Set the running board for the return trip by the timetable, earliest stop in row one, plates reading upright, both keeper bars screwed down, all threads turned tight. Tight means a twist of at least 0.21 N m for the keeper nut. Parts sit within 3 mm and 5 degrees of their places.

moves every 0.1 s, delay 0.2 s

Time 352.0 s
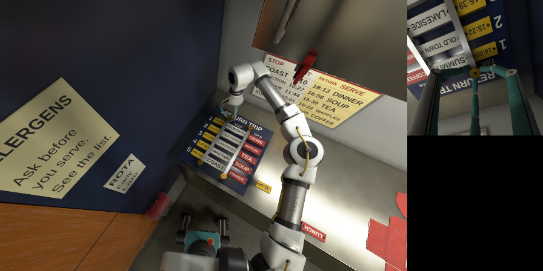C563 R533693376500600500484500599024t500481699i516509699m485509700e577629298

R499499499500513500500m508495497
R499499499500537500500
R499499499500559500500m509495497
R499499499500571500500i490495497
R499500499500575499500e497496499
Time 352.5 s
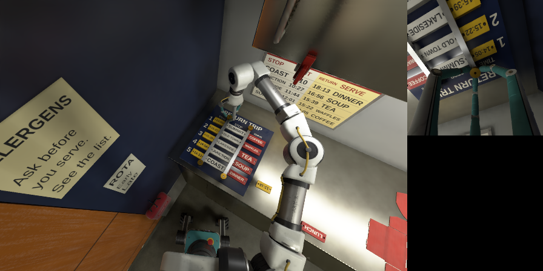C563 R533693376500600500508501600022t500482699i516509699m486509699e577629298

R499500499500576499500t500508497m509494496
R498499499501576499500i489495496m510494496
R499499499501576500500t500509497
R499499500501576500500i488493496m512493496
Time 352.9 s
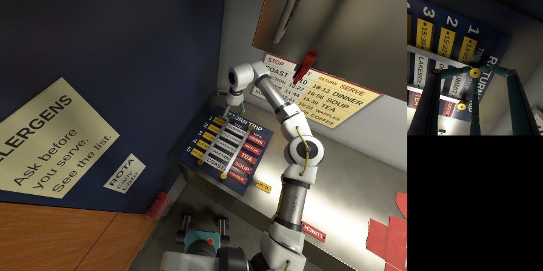C563 R533693376500600499581500559022t500482699i516508699m486508699e577627298

R499499500500577500500t500510497i487493495m512493495
R499499500500577500500
R500499500500577500500i488493496m513493495e497496500
R500499499500576500500
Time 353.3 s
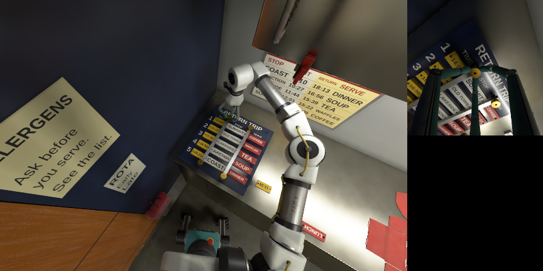C563 R533693376500600500597500474022t500482699i515509699m486508699e577626298

R500499499500576499500
R500499499500576499500
R500499499500577499500
R500499499500577500500
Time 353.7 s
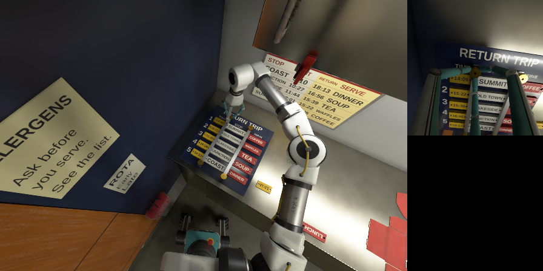C563 R533693375500600500541500409022t500482699i515509699m485508699e576623297

R500499499500577500500e496496500
R500499499500576500500
R500499498500576500500
R500499498500576500500
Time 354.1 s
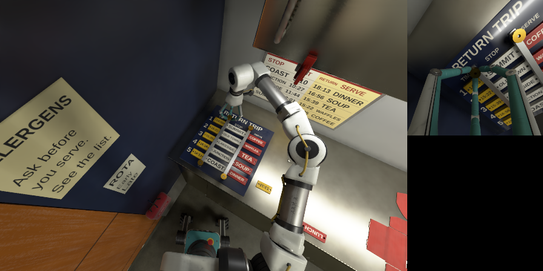C563 R533693376500600500445500416022t500483699i515509699m486509699e576621296

R500499498500577500500
R499499498500577500500e494495501
R499499498500576500500
R499499498500576500500
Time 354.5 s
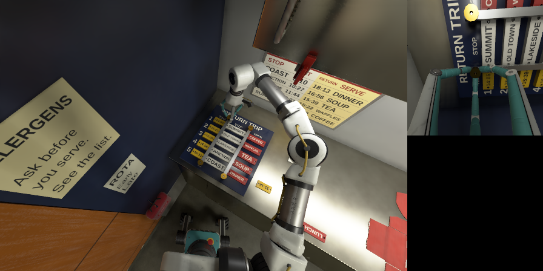C563 R533693376500600500402500479022t500483698i515509699m486509699e575619296

R499499498499576500500
R499499499499563500500e493497502
R498499499500540500500
hold
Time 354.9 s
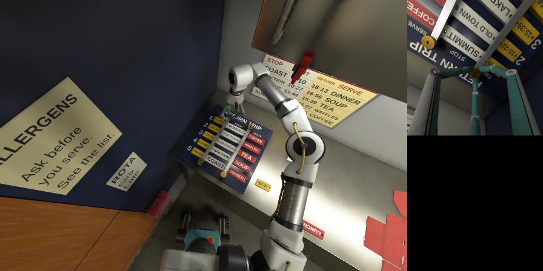C563 R533695378500600500421500562022t500483698i516509699m486509699e574619297

hold
hold
hold
Rt500507499i490494497m510495497
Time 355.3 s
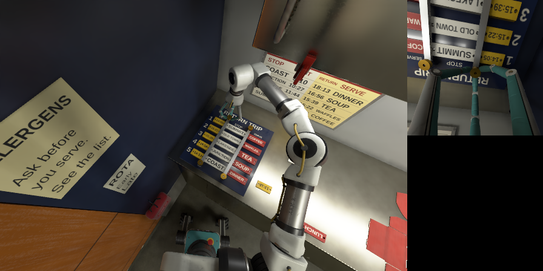C563 R533693376500600500439500579022t500483698i516509699m486508699e573616295

R499499498500496500500t500502499i497498499m503498499
R499499498500475500500t500500499i501500500m499500500
R499499499500452500500t500499500i501501500m499501500
R499499499500434500500t500498500i502501500m499501500
R499499499500427499500t500498500m500502500
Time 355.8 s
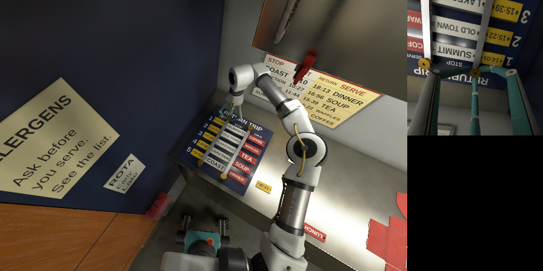C563 R533693375500600500428500569024t500482698i517509699m484508699e574617295

R499498499500425499500t500499500i501500500
R499498499500424500500t500499500i501500500m498501500e500509503
R499499499500424500500t500499501i501501500m498501500
R499499499500424500500
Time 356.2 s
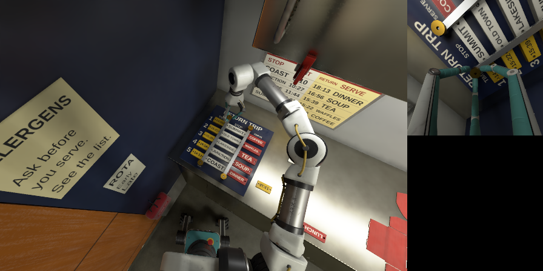C563 R533693376500600500400500493028t500480698i518510699m483510699e575619296

R499498498501424500500t500499500
R499499499500423500500t500499500m499500500
R499499499500423500500
R499499499500424500500
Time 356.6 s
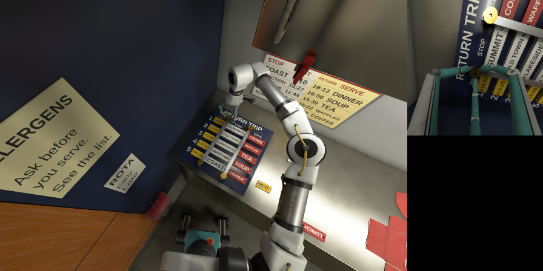C563 R533693376500600500443500418031t500478699i519511699m481511699e576622297

R499498498500424500500e501506501
R499499498500424500500
R499498499500424500500
R498499499500424500500
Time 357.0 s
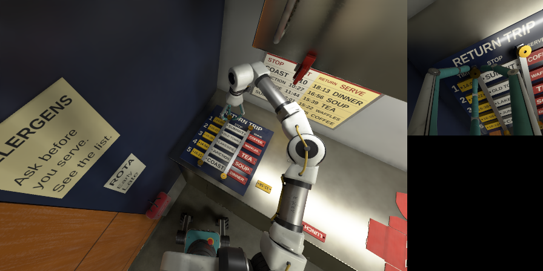C563 R533693376500600500538500408032t500478699i519511699m481511699e576624297

R499499499500424500500i501500500
R499498499500423501500
R499499499500423500500
R499499499500423500500e499506502
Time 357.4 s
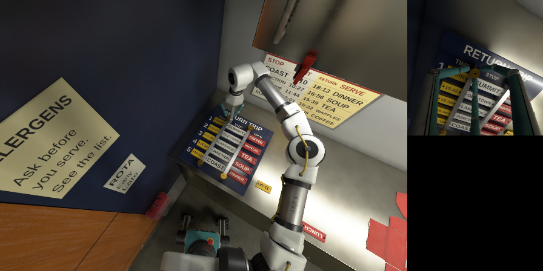C563 R533693376500600500596500471032t500478699i520511699m481511699e577626298

R499499499500424500500
R499498498500424500500
R499498498500424500500
R499499499500424500500
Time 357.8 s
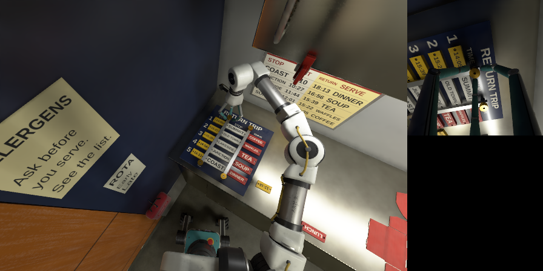C563 R533693376500600500583500556032t500478699i520511699m481511699e577627298

R499499499500424500500
R499499499500428500500
R499499499500448500500e499504501
hold
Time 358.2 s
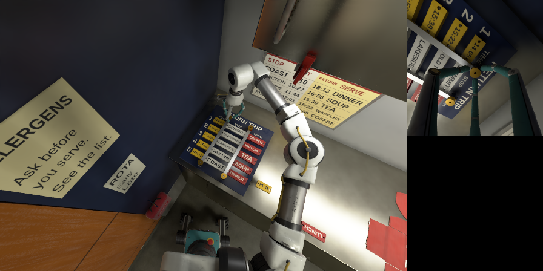C563 R533693376500600500509500600032t500478699i520511699m481511699e578629298

hold
R499498499500497500500
hold
hold
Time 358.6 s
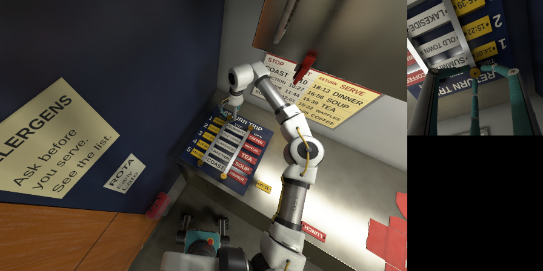C563 R533693376500600500485500599032t500478699i520511699m481511699e578629298

hold
Rt500504500i496498500m504498500
hold
Rt500504500i496498500m504498500
Rt500504500i496498500m504498500
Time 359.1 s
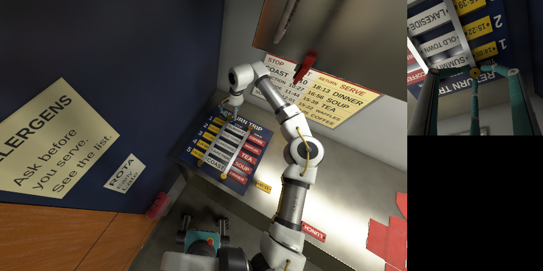C563 R533693376500600500485500599027t500480699i518510699m483510699e578629298

Rt500501500i499500500m501500500
Rt500504499i494497498m506497498
Rt500508497i489494496m511493496
Rt500511496i486492494m514492494
R499499498500513500500i487492495m513492495
R499499498500537500500
R499499499500558500500
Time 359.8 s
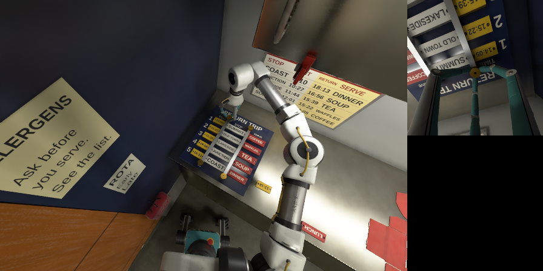C563 R533693376500600500488500599022t500483699i516509699m486509699e578629298

R498499499500570500500
R498499499500575500500e497496500
R499499499500576500500
R499499499500577500500
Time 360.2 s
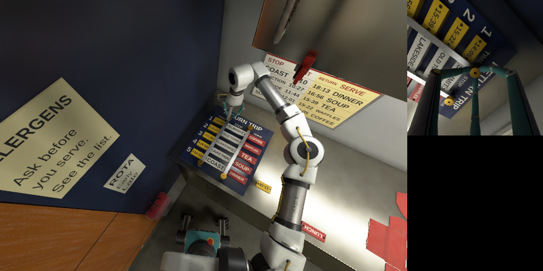C563 R533693376500600500557500582022t500483699i516509699m486509699e577628298

R499499499500576500500
R499499500500576499500
R499499500500576499500
R499499500500577499500
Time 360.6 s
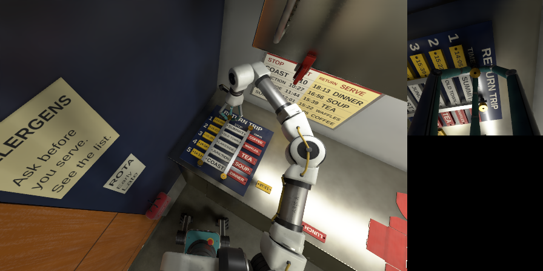C563 R533693375500600500600500508022t500483699i515509699m486509699e577626298

R499499500500577500500e497496499
R499499500501577500500
R500499499501576500500m512491495
R500499499500576499500
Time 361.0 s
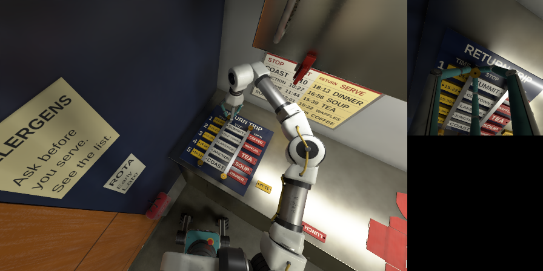C563 R533693376500600500560500420022t500483699i515509699m485509699e577625298

R500499500500577500500
R500499499500577500500
R500499499500577500500e496495500
R500499499500576500500
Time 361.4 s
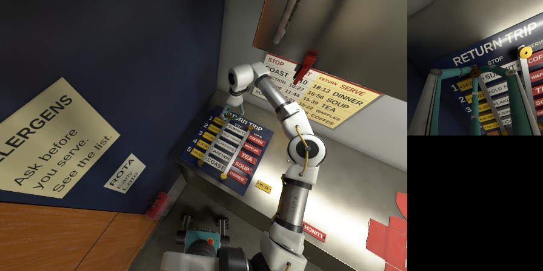C563 R533693376499600500476500403022t500483699i515509699m485509699e577623297

R500499499500576499500
R500499499500576500500
R500499499500577500500
R500499499500577500500
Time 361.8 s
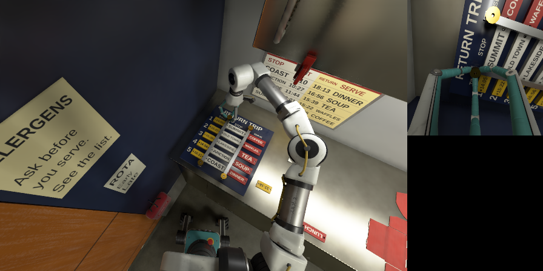C563 R533693376500600500410500457022t500483699i515509699m485509699e576620296

R500499498499577500500
R500499498499576500500e493494500
R499499498500576500500
R499499498500563500500
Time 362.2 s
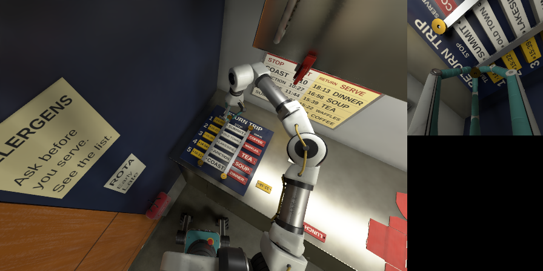C563 R533693376500600500406500534022t500483698i515509699m485509699e575618296

R499499498500540500500
hold
hold
hold
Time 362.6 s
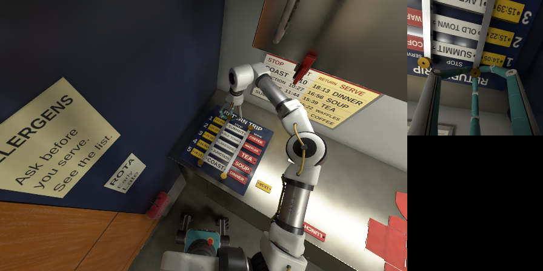C563 R533694376500600500439500579022t500483698i515509699m485509699e574616295

hold
Rt500507499i491493497m510493497
R499499498500496500500t500502499i497498499m503498499
R499499498500475500500t500499500i501500500m499500500
R499499499500452500500i501501500m499500500
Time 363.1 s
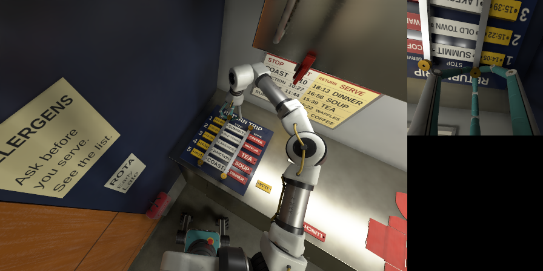C563 R533694376500600500438500579023t500483699i516509699m485509699e574616295

R499499499500434500500t500498500i502500500m499501500
R499499499501427500500t500498500i502500500m499501500
R499498499501424500500t500498500
R499498499500424499500m498501500
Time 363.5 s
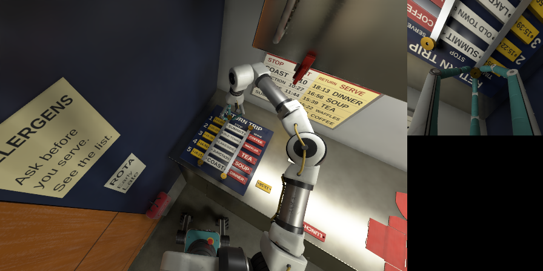C563 R533694376499600500403499525027t500480699i518511699m483510699e575619296

R499498499500424499500
R498499499500424500500t500499500e499508503
R499499499500424500500t500498500i501501500
R499499499500424500500
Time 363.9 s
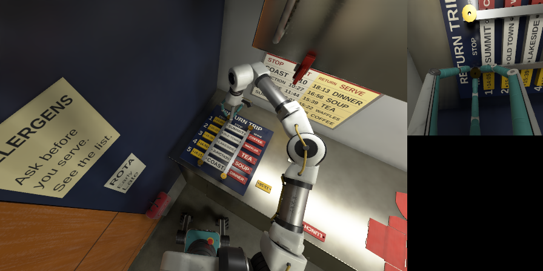C563 R533694376500600500419500441030t500479699i519511699m481511699e575621297

R499498499501424500500t500499501m499500500
R499498499500424500500
R499498498500423500500
R499499499500423500500
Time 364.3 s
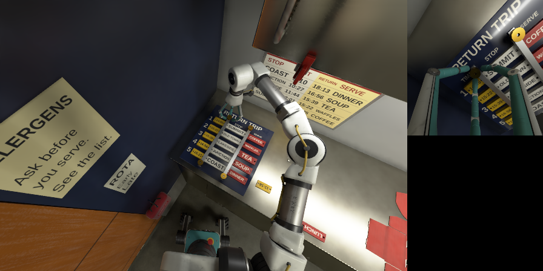C563 R533693376500600500506500400033t500477700i520512699m480511699e576623297

R498499499500423500500
R499499499500424500500e499506502
R499499498500424500500
R499499498500424500500
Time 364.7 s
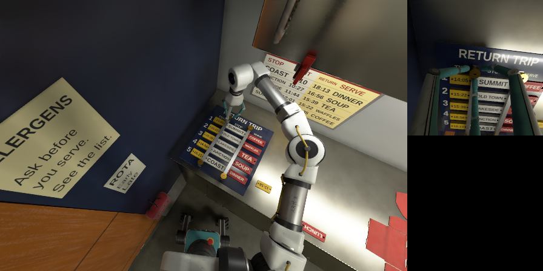C563 R533693376500600500574500433033t500477700i520512699m480511699e576625298

R499499499500424500500
R499499499500424501500
R499499499500424500500
R499498499500424500500
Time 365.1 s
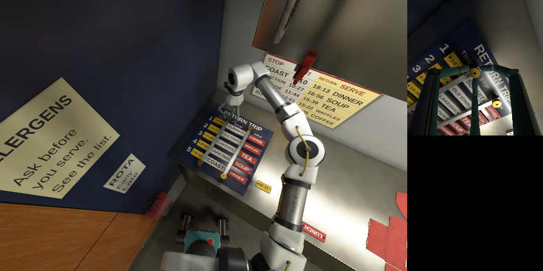C563 R533693376500600500599500515033t500477700i520512699m480511699e577627298

R499498498500423500500e498503502
R499499499500423500500
R499499499500424500500
R499499499500428500500
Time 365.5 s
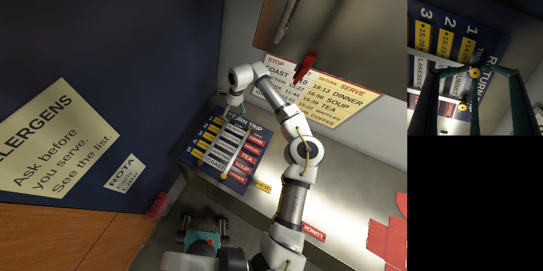C563 R533693376500600500540500592033t500477700i520512699m480511699e577628298

R499499499500449500500
R499498499500472500500
hold
hold
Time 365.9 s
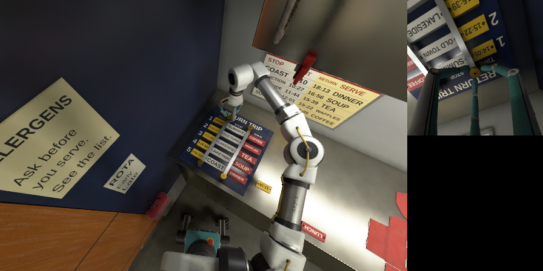C563 R533693376500600500487500599033t500477700i520512699m480511699e578629298

hold
hold
Rt500506500i496497500m504498500
hold
Rt500506500i496498500m504498500
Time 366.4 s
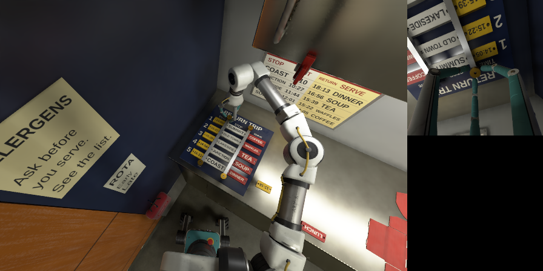C563 R533693376500600500485500599030t500479700i519511699m481510699e578629298

Rt500501499i501500500m504498500
Rm504498500
Rt500505499i496497499m503498499
Rt500510498i490494497m507496497
Rt500508498i492496498m505497498
R499499499500513500500t500508497i492496497m507496497
R499499499500537500500t500509497i491495497m509494497
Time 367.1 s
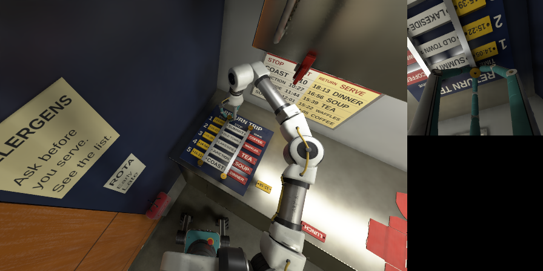C563 R533693376500600500485500599023t500483700i517509700m485509700e578629298

R499499499500558500500i490494497
R499499499500570500500
R499500499500574500500m508493497e498497500
R499500499500576499500
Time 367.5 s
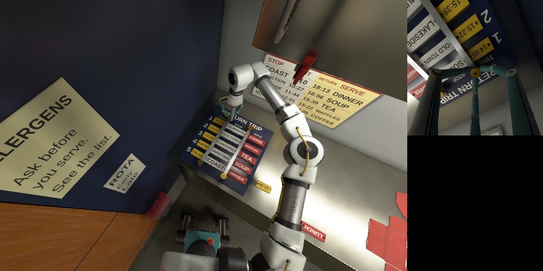C563 R533693376500600500528500596022t500483699i517509699m486509699e578629298

R499499499500577499500
R499500499500577499500t500510497m509493496
R499500499500576500500
R500499499501576500500i489494496m510492496
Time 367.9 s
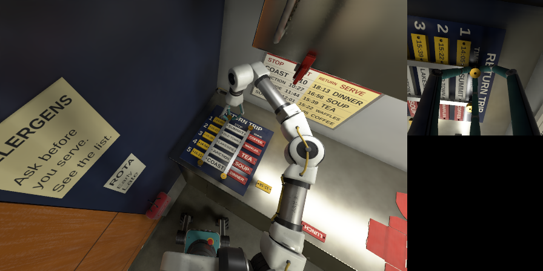C563 R533693376500600500592500539022t500483699i517509699m485508699e577627298

R500499500500576500500t500511497i487494496m511491496
R500499499500577500500t500513496i486493495m512490495e498497500
R500499499500577500500t500512496m513491495
R499499499500577499500
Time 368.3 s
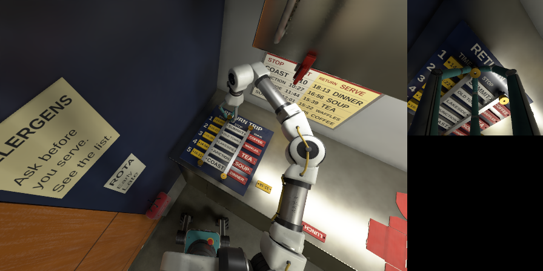C563 R533693376499600500589500454022t500483699i516509699m485508699e577626298

R499499499500576499500
R499499499500576499500e495496500
R500499499500576500500t500510498i490493497m511492496
R500499499500576500500t500509498i491494497m510493496
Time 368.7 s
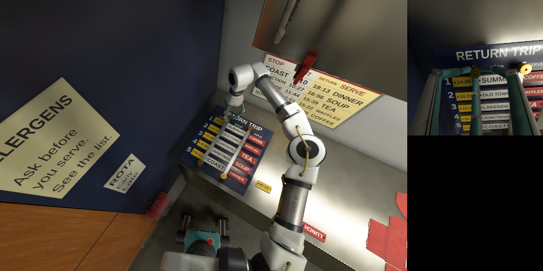C563 R533693376500600500520500402022t500483699i516509699m485508699e577624297

R500499499500577500500i492495497
R499499499500577500500i490494496m511492495e495496501
R499499498500577500500t500511497i488493496m513491495
R499499498500576500500i487492495m514489494
